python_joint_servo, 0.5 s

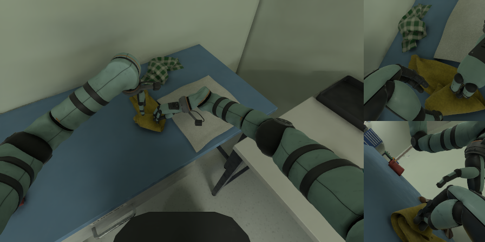R joints 65 13 -64 39 -52 69 57, 508 100 830, -10 60 -79, -13 78 61, 0, tips 11 49 99, 17 34 102, 4 31 100. L joints 53 35 -37 97 83 -124 103, 522 143 894, -29 -5 -96, -94 -18 30, 45, tips 12 -11 104, 18 -68 105, 3 -68 105. Torso joints 250. Base. Head 0 48. Camera 133 1 1365, 57 0 -82, 0 -100 0
right.servo_j([1.137, 0.225, -1.122, 0.688, -0.916, 1.200, 1.002])
right.gripper.move(0.000)
right.move_thumb(0.011, 0.049, 0.099)
right.move_index(0.017, 0.034, 0.102)
right.move_middle(0.004, 0.031, 0.100)
left.servo_j([0.929, 0.605, -0.653, 1.701, 1.441, -2.164, 1.803])
left.gripper.move(0.045)
left.move_thumb(0.012, -0.011, 0.104)
left.move_index(0.018, -0.068, 0.105)
left.move_middle(0.003, -0.068, 0.105)
torso.move(0.250)
base.move(0.000, 0.000, 0.000)
head.move(0.000, 0.839)

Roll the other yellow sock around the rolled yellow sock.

right.servo_j([1.137, 0.224, -1.122, 0.687, -0.916, 1.201, 1.001])
right.move_thumb(0.018, 0.072, 0.082)
right.move_index(0.014, 0.015, 0.089)
right.move_middle(0.005, 0.026, 0.097)
left.servo_j([0.802, 0.638, -0.726, 1.967, 1.084, -2.065, 1.841])
left.move_thumb(0.013, -0.010, 0.104)
